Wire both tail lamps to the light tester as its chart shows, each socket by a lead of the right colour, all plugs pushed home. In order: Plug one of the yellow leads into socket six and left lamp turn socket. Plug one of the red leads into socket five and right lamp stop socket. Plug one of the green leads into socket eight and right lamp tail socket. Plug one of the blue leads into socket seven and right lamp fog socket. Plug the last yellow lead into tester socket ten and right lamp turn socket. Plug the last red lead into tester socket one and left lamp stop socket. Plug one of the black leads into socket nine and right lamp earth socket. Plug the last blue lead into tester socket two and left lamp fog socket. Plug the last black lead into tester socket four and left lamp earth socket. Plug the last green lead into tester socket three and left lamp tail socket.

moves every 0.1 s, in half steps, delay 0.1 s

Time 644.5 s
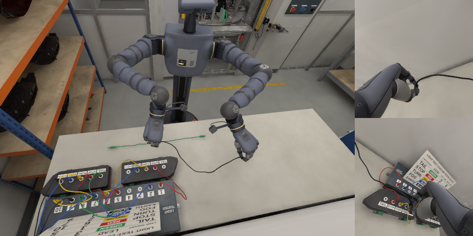C553 R483659335486599503494502400002t514534625i516557626m507545564r490543556l478542552e437617412 L578659318525595482456528585001t514464624i516441626m507455563r490457556l478458551e613616409

B466502422
B466503420
B465503419
Rt501510497i501492498 B465503421
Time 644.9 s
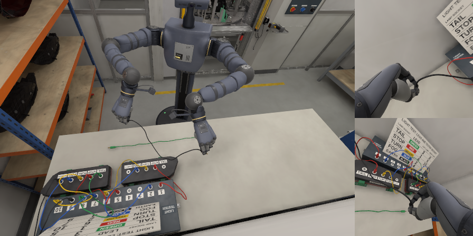C553 R445659365487599506470502405002t514534625i516557626m507545564r490543556l478542552e420617450 L534659326520595477478528594001t514464624i516441626m507455563r490457556l478458551e590617406

B467503424
L502498501500502502500 B468502427
L501500498 B469502432
B471502435
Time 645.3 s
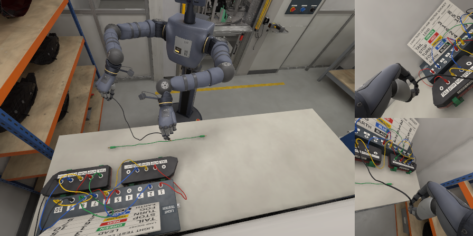C553 R418659402489599509449502414001t514535624i516558626m507545564r490543556l478542552e412617492 L495659344514595473500527596001t514464624i516441626m507455563r490457556l478458551e567617408

L502500500 B474502439
B477502447
L502500500 B481501455
R503500495 L503502497 B484501464
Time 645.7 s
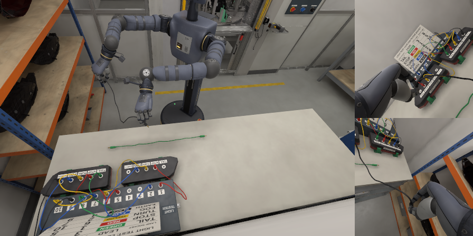C553 R402659435490599511434502425001t514535624i516558626m507545564r490543556l478542552e414617525 L468659363509595471518527594001t514464624i516441626m507455563r490457556l478458551e550617414

Lt502490497 B487501471
R503500495502500500500 L503502495500498500500t502491498 B491501479
B496501488
R500502498 L501502498 B501501497
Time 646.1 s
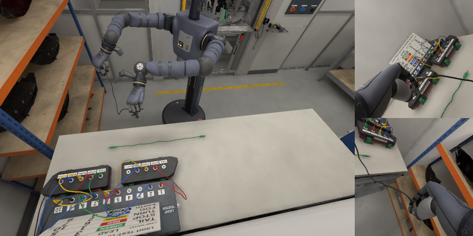C553 R399659449491599512428502430001t514535624i516558626m507545564r490543556l478542552e417617541 L458659373507595470524528593001t514464624i516441626m507455563r490457556l478458551e542617417

R501502496 B509501504
B518501511
B528501515
L497504495 B538501519
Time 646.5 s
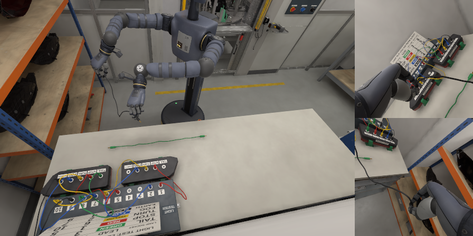C553 R399658441491599512431502428001t514535624i516558626m507545564r490543556l478542552e415617536 L460659367507595470521528594001t514464625i516441626m507455563r490457556l478458551e543617415

B546501523
R495504495 L497502497 B552501529
B557502534
B560502537
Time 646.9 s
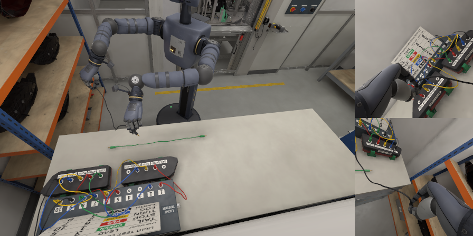C553 R393659413490599511437502423001t514535624i516558626m507545564r490543556l478542552e403617511 L461659345510595471514528595001t514464625i516441626m507455563r490457556l478458551e540617401

B561502537
L501502498 B561502537
B559502537
B556502534
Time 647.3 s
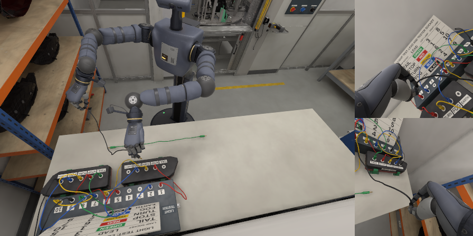C553 R392659376489599510447502416001t514535624i516558626m507545564r490543556l478542552e390617474 L468659315513595473502527596001t514464625i516441626m507455563r490457556l478458551e539617381

B550501530
B543501526
L501496506 B535501522
B525501516
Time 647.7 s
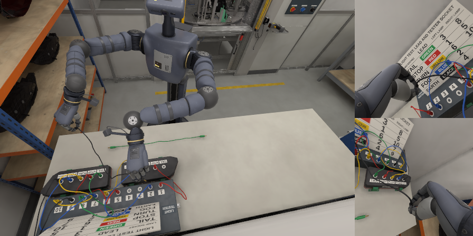C553 R394659346488599509455503411001t514535624i516558626m507545564r490543556l478542552e383617443 L475660293516595474493527596001t514464625i516441626m507455563r490457556l478458551e540617365

R502496508 L499494506 B515500508
hold
hold
R499496506 L499496506
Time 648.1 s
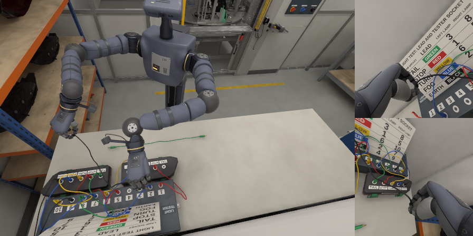C553 R394659340488599509456503410001t514535624i516558626m507545564r490543556l478542552e380617433 L476659288516595474492527596001t514464625i516441626m507455563r490457556l478458551e540617359

hold
hold
hold
hold
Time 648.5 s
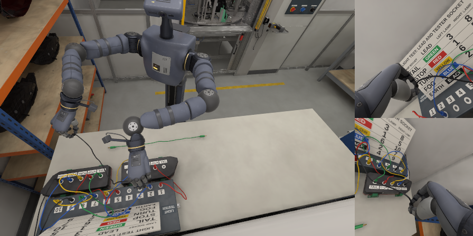C553 R395659340488599509456502410001t514535624i516558626m507545564r490543556l478542552e381617433 L477659288516595474491527596001t514464625i516441626m507455563r490457556l478458551e540617360

hold
hold
hold
hold
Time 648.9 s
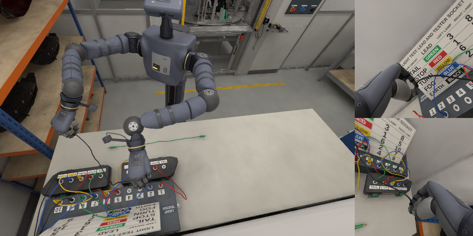C553 R395659340488599508456502410001t514535624i516558626m507545564r490543556l478542552e381617433 L477659289516595474491528596001t514464625i516441626m507455563r490457556l478458551e541617360

R501502498499500496500 L496502501499498504500
R505504497496498491500 L493504504499494513500
R509508494492498481500 L487508505499488521500
R512510489488498476500 L481510506498484527500
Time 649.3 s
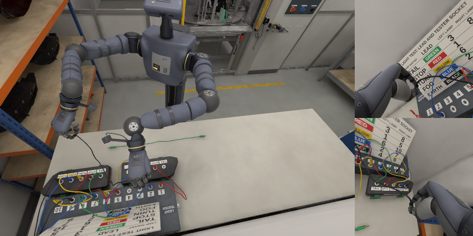C553 R396660339493600506457503410001t514535624i516558626m507545564r490543556l478542552e380618433 L476660289511596474486527595001t514464625i516441626m507455563r490457556l478458551e541617360

R513514487487496472500 L477512507497482531500
R515516486487496470500 L478514509497482533500
R515516486487496470500 L478516509497482533500
R516516488487496470500 L479514507497482533500
